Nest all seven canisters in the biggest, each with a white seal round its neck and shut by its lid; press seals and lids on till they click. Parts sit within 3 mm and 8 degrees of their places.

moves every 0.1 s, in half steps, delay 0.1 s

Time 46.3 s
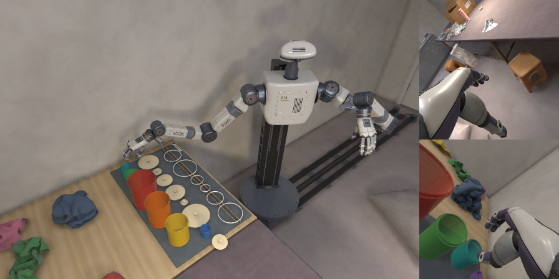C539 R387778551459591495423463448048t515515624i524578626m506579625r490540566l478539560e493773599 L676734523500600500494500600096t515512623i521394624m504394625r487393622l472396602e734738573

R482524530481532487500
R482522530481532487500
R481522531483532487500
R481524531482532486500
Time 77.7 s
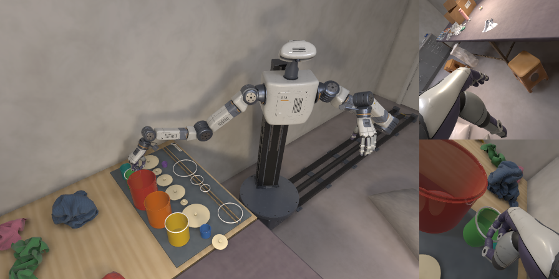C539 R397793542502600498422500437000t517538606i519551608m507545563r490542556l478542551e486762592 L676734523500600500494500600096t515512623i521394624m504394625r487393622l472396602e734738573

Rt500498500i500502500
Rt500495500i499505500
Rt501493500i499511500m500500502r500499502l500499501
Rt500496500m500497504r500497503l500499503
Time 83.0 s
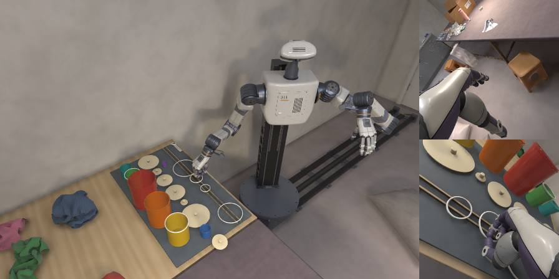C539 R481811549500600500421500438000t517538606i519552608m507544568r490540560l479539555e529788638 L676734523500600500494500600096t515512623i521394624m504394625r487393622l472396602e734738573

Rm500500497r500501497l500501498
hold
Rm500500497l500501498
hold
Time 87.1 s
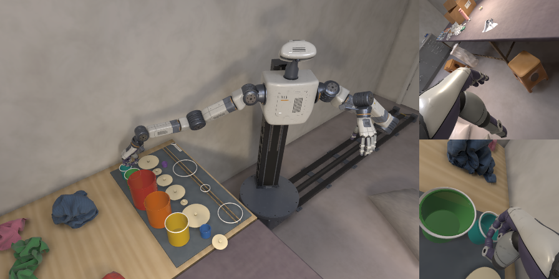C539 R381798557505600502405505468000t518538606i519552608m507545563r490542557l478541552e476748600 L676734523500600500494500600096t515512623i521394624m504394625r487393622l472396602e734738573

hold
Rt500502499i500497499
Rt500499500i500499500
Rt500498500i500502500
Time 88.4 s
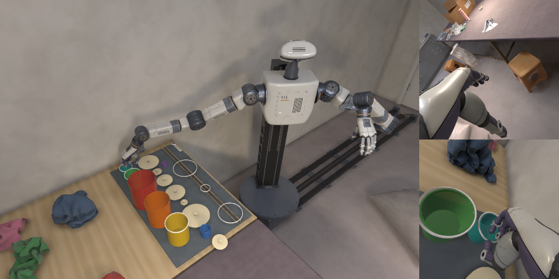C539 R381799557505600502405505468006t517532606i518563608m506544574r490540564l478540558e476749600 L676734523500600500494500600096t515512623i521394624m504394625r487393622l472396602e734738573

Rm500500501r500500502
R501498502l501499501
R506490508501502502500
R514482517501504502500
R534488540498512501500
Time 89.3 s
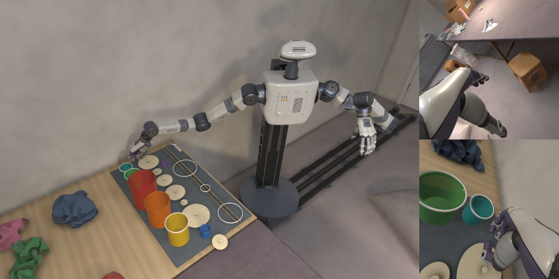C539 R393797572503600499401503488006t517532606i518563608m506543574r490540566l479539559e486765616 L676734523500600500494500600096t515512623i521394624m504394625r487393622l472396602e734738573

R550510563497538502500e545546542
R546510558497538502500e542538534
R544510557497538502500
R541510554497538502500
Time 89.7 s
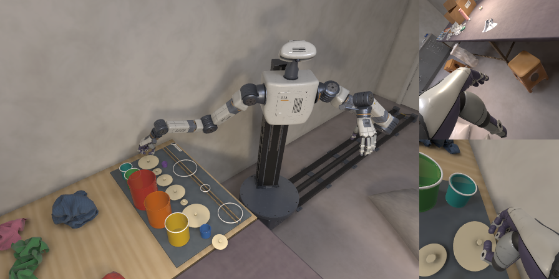C539 R403798584500600496401500515006t517532606i518563608m506543574r490540566l479539559e496774624 L676734523500600500494500600096t515512623i521394624m504394625r487393622l472396602e734738573

R542510551498538501500
R542512551498538501500
R542512551497538502500
R539512551497538502500
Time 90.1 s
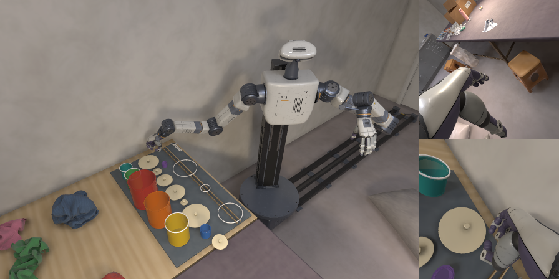C539 R410800593497600495407499538006t517532606i518563608m506543574r490540566l479539559e502779626 L676734523500600500494500600096t515512623i521394624m504394625r487393622l472396602e734738573

R541510550497538502500
R542512551497538502500
R543514553497538502500
R542514556497536502500e538518512
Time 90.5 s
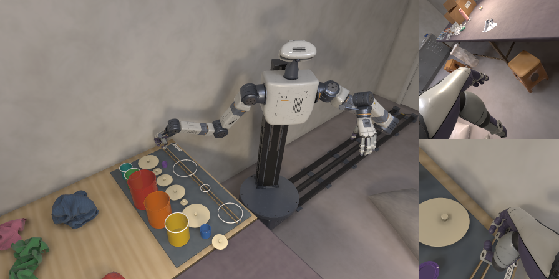C539 R420803605493599493423499564006t517532606i518563608m506543574r490540566l479539559e513785627 L676734523500600500494500600096t515512623i521394624m504394625r487393622l472396602e734738573

R545514559497536502500
R551518564498538501500
R554522565498536501500
R551528564498532501500
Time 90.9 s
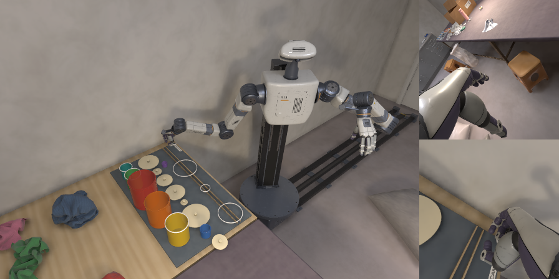C539 R430806617489599493442499581006t517532606i518563608m506543574r490540566l479539559e522789629 L676734523500600500494500600096t515512623i521394624m504394625r487393622l472396602e734738573

R546532561498528501500
R531534544498516501500
R516532523
R505522507
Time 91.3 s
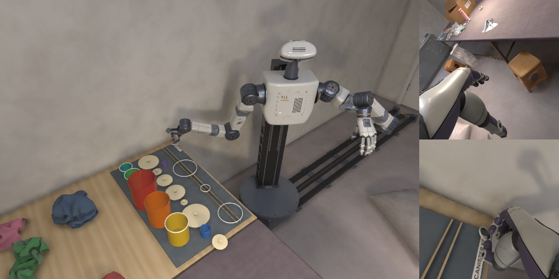C539 R437813626487599493453500588006t517532606i518563608m506543574r490540566l479539559e531792630 L676734523500600500494500600096t515512623i521394624m504394625r487393622l472396602e734738573

hold
hold
hold
R497484500
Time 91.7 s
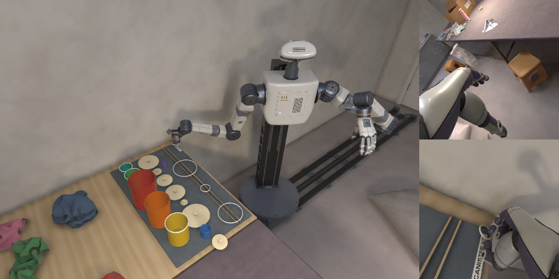C539 R437814627487599493452500588006t517532606i518563608m506543574r490540566l479539559e532792630 L676734523500600500494500600096t515512623i521394624m504394625r487393622l472396602e734738573

R497474500e485494506
R494490499e489496505
R494518499e498500501
R496522498
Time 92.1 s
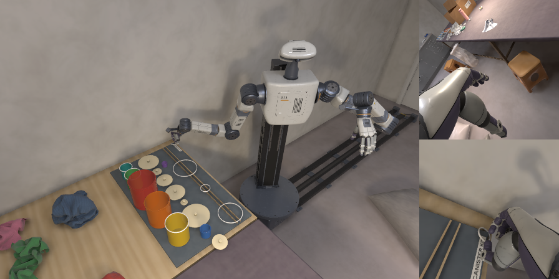C539 R436812626487599494452500588006t517532606i518563608m506543574r490540566l479539559e530791631 L676734523500600500494500600096t515512623i521394624m504394625r487393622l472396602e734738573

hold
hold
hold
R500506500500502500500
R500512500
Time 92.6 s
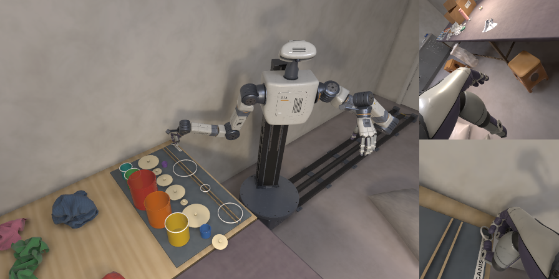C539 R436814626487599494453500588006t517532606i518563608m506543574r490540566l479539559e530791630 L676734523500600500494500600096t515512623i521394624m504394625r487393622l472396602e734738573

R500516500
R498516501
hold
hold
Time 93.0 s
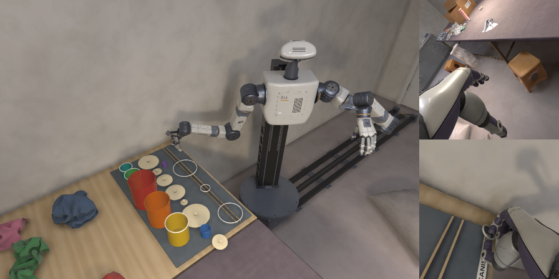C539 R435817626487599494453500588006t517532606i518563608m506543574r490540566l479539559e531792630 L676734523500600500494500600096t515512623i521394624m504394625r487393622l472396602e734738573

R500500500
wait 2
Rt500505500i500494500
hold
Ri501494499
Ri501494499
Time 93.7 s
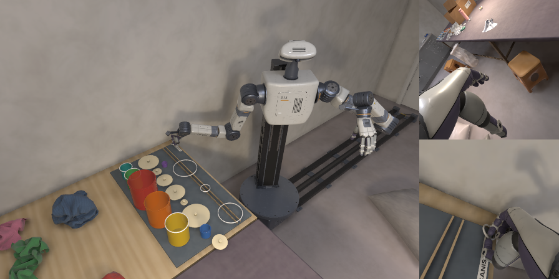C539 R435817626487599494453500588000t517536606i518557608m506543574r490540566l479539559e531792630 L676734523500600500494500600096t515512623i521394624m504394625r487393622l472396602e734738573

Ri501495500
Rt500496500i500497500
Rt500500499i500498499m500500499r500500499
Rt500503500i500498499m500501500r500501500
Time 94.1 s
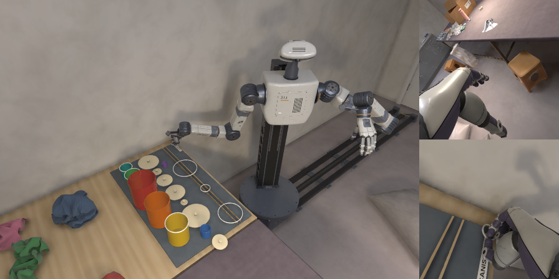C539 R435817626487599494453500588000t517535606i519553608m506543574r490540566l479539559e531792630 L676734523500600500494500600096t515512623i521394624m504394625r487393622l472396602e734738573

Ri500498500r500501500
Rt500504500m500500501r500500501
Rt500500499
Rt501502498i501497498m500500499r500500499l500500499
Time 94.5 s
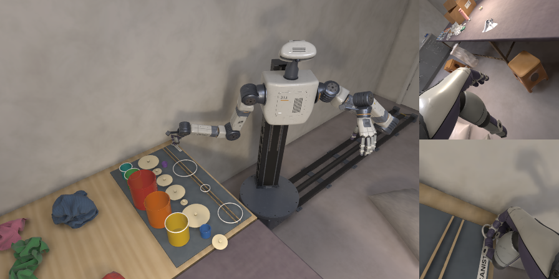C539 R435817626487599494453500588000t517538607i519552608m506543574r490540567l479539559e531792630 L676734523500600500494500600096t515512623i521394624m504394625r487393622l472396602e734738573

Rt501504498i501495497m500500497r500500497l500500497
Ri501496497m500500497l501500497
Rm500500497r500500497
Rt501505498m500500497r500500497l501501498
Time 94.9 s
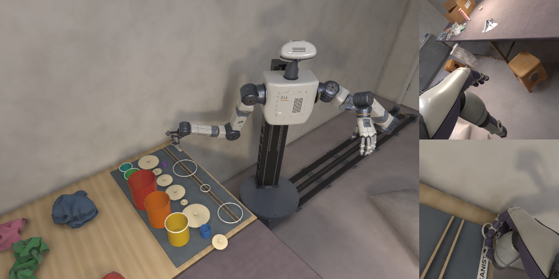C539 R435817626487599494453500588000t517538607i520551608m506543571r490540563l479539557e531792630 L676734523500600500494500600096t515512623i521394624m504394625r487393622l472396602e734738573

R499494498m500500497r500500497l500500498
R500486497m500500497r500500497l500500498
R499480496m500500497r500500497l500500498
R497482490
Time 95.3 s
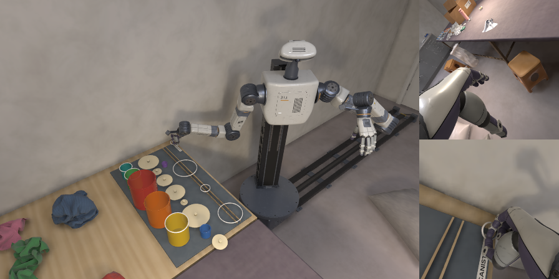C539 R435815626487599494453500588000t517538607i520551608m506544567r490540560l479539554e530792630 L676734523500600500494500600096t515512623i521394624m504394625r487393622l472396602e734738573

R497488490i500496498m500500497r500501498l500501498
R500494493
hold
Rt501505497m500501499r499501499l500501499
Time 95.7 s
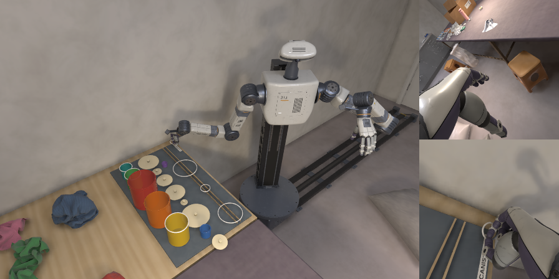C539 R435813624487599494453500588000t517538607i519551608m506544564r490541558l479541552e529791629 L676734523500600500494500600096t515512623i521394624m504394625r487393622l472396602e734738573

hold
R499500498
R497494485499498498500r500501499
R495486469499494498500
R494484447497486495500
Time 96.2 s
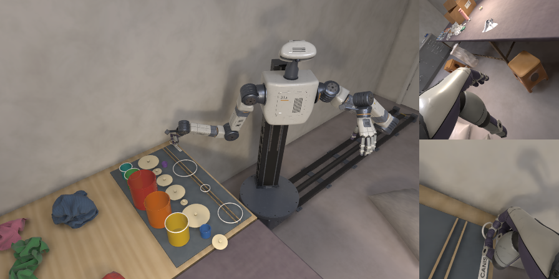C539 R435812622488599493452500588000t517538607i519551608m506545563r490542557l478541551e528791628 L676734523500600500494500600096t515512623i521394624m504394625r487393622l472396602e734738573

R493486431493476493500e476494487
R491486425490470490500
R491490433490468490500
R491492435489466488500
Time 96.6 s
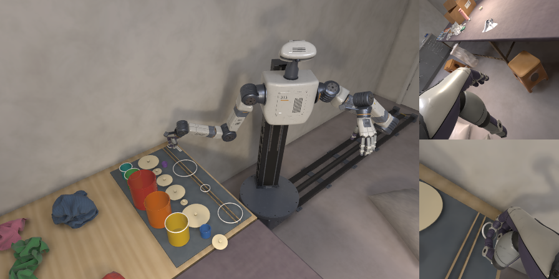C539 R433809607496599486436508577000t517538607i519551608m506545563r490542556l478541551e523790625 L676734523500600500494500600096t515512623i521394624m504394625r487393622l472396602e734738573

R490494438489466488500
R490494438489466488500
R492496437489466488500
R491494435490466490500
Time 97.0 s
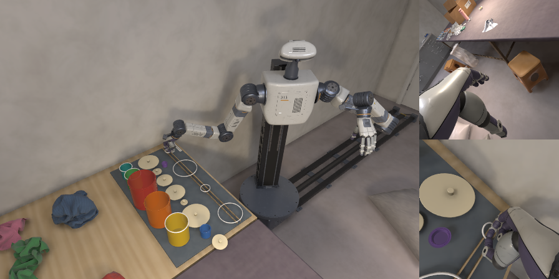C539 R432808594509597479421519558000t517538607i519551608m506545563r490542556l478541551e517788622 L676734523500600500494500600096t515512623i521394624m504394625r487393622l472396602e734738573

R491496433490466490500
R492496430490470490500e467486482
R492498430491474491500
R492502441494484495500
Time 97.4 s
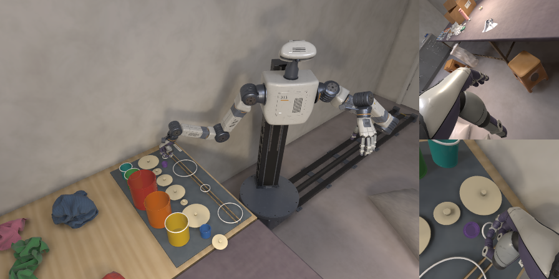C539 R430807580520595476412528539000t517538607i519551608m506545563r490542556l478541551e511786618 L676734523500600500494500600096t515512623i521394624m504394625r487393622l472396602e734738573

R495506459496492498500
R499504478
hold
R500500500
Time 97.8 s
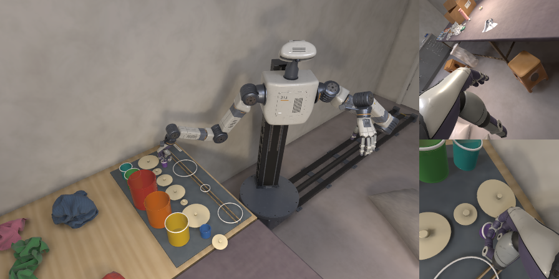C539 R430808575522594476411530535000t517538607i519551608m506545563r490542556l478541551e509785615 L676734523500600500494500600096t515512623i521394624m504394625r487393622l472396602e734738573

Rt501506496i501497499
hold
R500500500502500499500
R500502500503500498500
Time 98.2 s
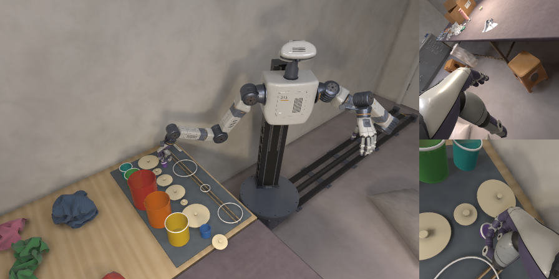C539 R430808575522594476411530535000t518540605i520551608m506545563r490542556l478541551e509785615 L676734523500600500494500600096t515512623i521394624m504394625r487393622l472396602e734738573

R498502501506500498500t500503499i500495497
R498506501508498497500
R497506502509498496500i501496497
R498508501508498497500
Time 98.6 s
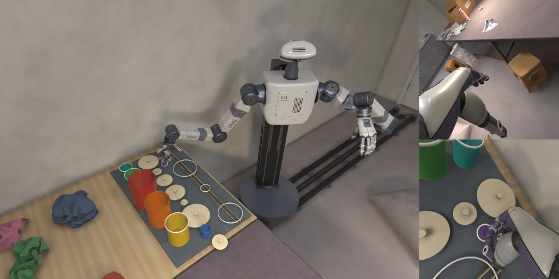C539 R429809575525595481412530536000t517540605i519551608m506545563r490542556l478541551e507784615 L676734523500600500494500600096t515512623i521394624m504394625r487393622l472396602e734738573

R500508500506498498500
R503508500t501501500i500498499
R503506500m500500502r500500501l500500502
Rt501504499i501496498r500500502
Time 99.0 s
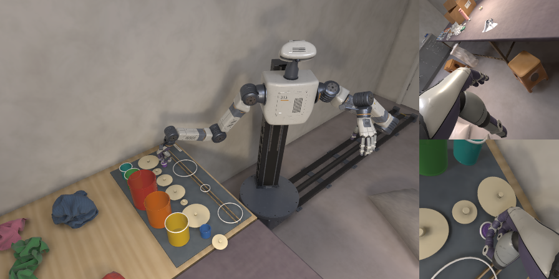C539 R430810575526595483412530536000t517540606i519551608m506545564r490542557l478541552e507784615 L676734523500600500494500600096t515512623i521394624m504394625r487393622l472396602e734738573

Ri501496497m500500501r500500501l501500501
Rm500500499r500500499l501500499
hold
Rr500501499l500500499
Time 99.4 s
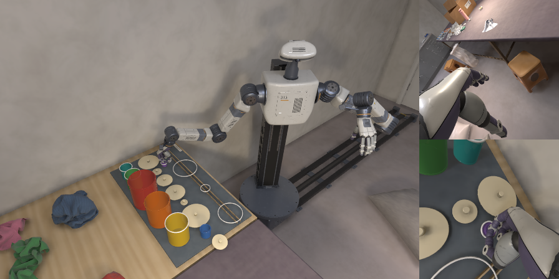C539 R430811575525595483412530536000t517540606i520551608m506544564r490542557l479541552e507784615 L676734523500600500494500600096t515512623i521394624m504394625r487393622l472396602e734738573

hold
Rt500501500i500498499
Rm500500502r500499502l500499502
R500496500t500500499i500499499
R500486500t500497500i499503499m500499505r500500503l500500503
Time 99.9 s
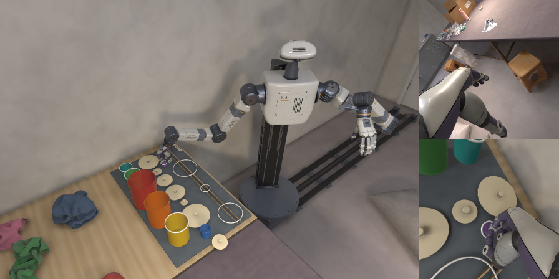C539 R430810575526595483412530536000t517540606i520551608m506544565r490542558l478541553e507784615 L676734523500600500494500600096t515512623i521394624m504394625r487393622l472396602e734738573

R500476500t500493501i499509500m500500506r500500504l500500503
R500472500t500492502i498511500r500499504
R500476500t500494500m500501503r500500503l500500502
Rm500500502r500500502l500500502
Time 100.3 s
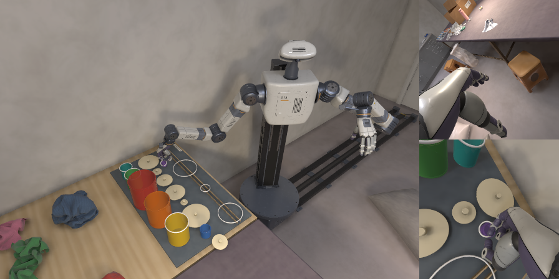C539 R430806575525595483412530536005t517533607i518561608m506544571r490541563l478540556e506783614 L676734523500600500494500600096t515512623i521394624m504394625r487393622l472396602e734738573

Ri500501500m500500502r500500502
Rl500500501
Rm500500501r500499501l501500501
Rm500499501r500499501
R498496501500496500500t500501500
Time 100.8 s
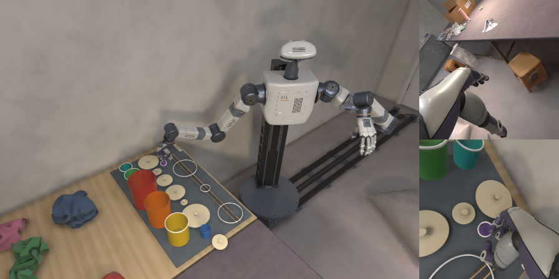C539 R430805575526595483412530536007t517531606i518563608m506544573r490541565l478540558e505783614 L676734523500600500494500600096t515512623i521394624m504394625r487393622l472396602e734738573

R498492501500490503500r500499501l500499501
R496490501499480506500
R497494502499472506500
R495496503497464507500
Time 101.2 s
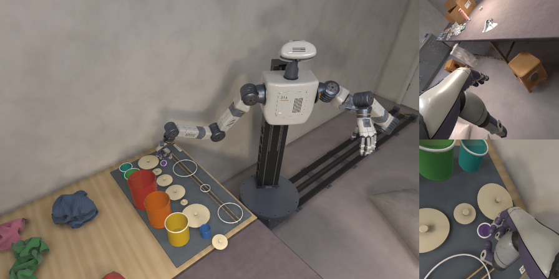C539 R429803576525596486407528524006t517532606i518563608m507543574r490540566l478539559e505782617 L676734523500600500494500600096t515512623i521394624m504394625r487393622l472396602e734738573

R495500503497462507500
R495500503497462507500
R496500501496462508500
R496500501497460510500
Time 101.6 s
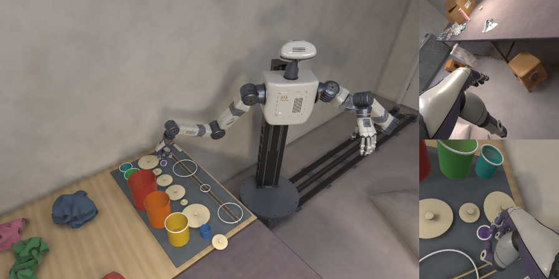C539 R428803576523597491403523498006t517532606i518563608m507543574r490540566l478539559e506782622 L676734523500600500494500600096t515512623i521394624m504394625r487393622l472396602e734738573

R497502502499460508500
R497502502497462507500
R497502502497462507500
R498502501496462508500
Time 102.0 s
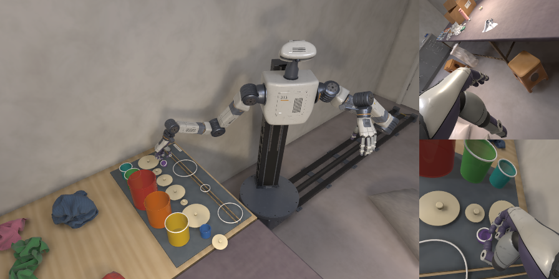C539 R427804577520598496406517471006t517532606i518563608m507543574r490540566l478539559e506781627 L676734523500600500494500600096t515512623i521394624m504394625r487393622l472396602e734738573

R498502501496462508500
R498502501497460507500
R497502502499460508500
R497502502499462508500
